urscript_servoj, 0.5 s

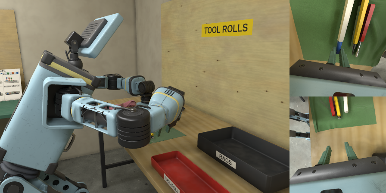R joints 113 69 -79 114 108 -74 -57, 461 -263 96, 1 47 -88, 99 14 8, 44. L joints 114 15 -86 91 83 -92 -16, 506 21 38, 0 -1 -100, -100 2 0, 12. Torso joints 346. Base. Camera 11 -1136 501, 37 90 -24, 92 -39 -2
servoj([1.9642, 1.2110, -1.3827, 1.9888, 1.8932, -1.2897, -1.0007]) # right
rq_move(154) # right
servoj([1.9845, 0.2700, -1.4947, 1.5940, 1.4491, -1.6095, -0.2708]) # left
rq_move(228) # left
set_torso([0.346])
set_base([0.000, 0.000, 0.0000])

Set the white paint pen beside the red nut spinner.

servoj([1.9985, 0.2968, -1.4717, 1.6802, 1.4697, -1.6415, -0.1848]) # left
rq_move(234) # left
set_base([0.000, 0.000, 0.0001])
